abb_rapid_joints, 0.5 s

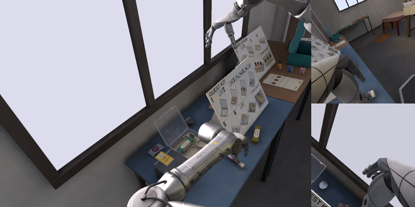R joints 66 87 -30 99 -95 87 -151, 576 -382 420, 0 0 -100, 100 0 0, 104, tips 9 -10 133, 25 112 135, 7 113 135, -11 113 131. L joints 66 30 -80 123 79 -47 -1, 359 -121 59, -22 -3 -97, 25 97 -8, 18, tips 15 -27 134, 17 -75 135, 7 -47 80, -11 -43 71. Torso joints 666. Base. Camera 234 458 780, 56 -58 -59, -78 -60 -15
T_ROB_R: MoveAbsJ [66.0,87.3,-30.5,98.8,-94.6,87.1,-151.3], vmax, fine, tool0;
T_ROB_R: g_MoveTo 103.7;
T_ROB_R: Set_thumb [8.8,-10.0,133.1];
T_ROB_R: Set_index [24.9,112.2,134.9];
T_ROB_R: Set_middle [6.5,112.7,135.3];
T_ROB_R: Set_ring [-11.4,113.1,131.4];
T_ROB_L: MoveAbsJ [66.0,29.6,-80.4,122.7,79.4,-47.2,-0.5], vmax, fine, tool0;
T_ROB_L: g_MoveTo 18.2;
T_ROB_L: Set_thumb [14.7,-26.9,133.7];
T_ROB_L: Set_index [16.6,-75.3,135.3];
T_ROB_L: Set_middle [7.1,-47.2,79.7];
T_ROB_L: Set_ring [-10.9,-43.4,71.2];
Set_torso [665.5];
Set_base [0.0,0.0,0.0];

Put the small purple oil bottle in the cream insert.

T_ROB_L: MoveAbsJ [64.0,28.8,-82.2,120.5,78.5,-46.3,-3.3], vmax, fine, tool0;
T_ROB_L: g_MoveTo 18.6;
T_ROB_L: Set_thumb [14.3,-27.5,133.7];
T_ROB_L: Set_index [16.5,-75.0,135.2];
T_ROB_L: Set_middle [7.0,-47.3,79.9];
T_ROB_L: Set_ring [-10.9,-43.2,70.5];
